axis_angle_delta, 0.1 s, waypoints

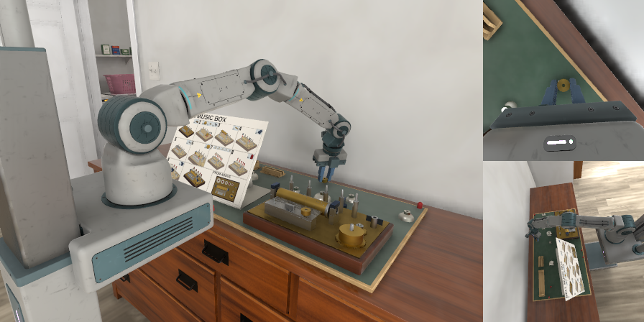R 759 -130 42, 18 21 -96, 78 -63 1, 24. Base. Camera -273 -589 462, 72 62 -31, 65 -76 0

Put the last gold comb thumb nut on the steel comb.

position: -6.1 -0.5 4.1; rotation: -0.01 -0.02 1.00 6.9; gripper: 1.5
base: 0.0 0.0 0.0
